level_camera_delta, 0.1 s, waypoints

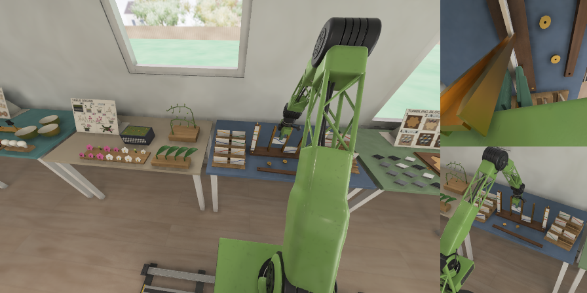R 433 699 796, 1 100 8, -11 8 -99, 11. Base. Camera 1588, 0 70 72, 100 0 0

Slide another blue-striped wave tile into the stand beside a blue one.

R500562500500500500497 B500500500
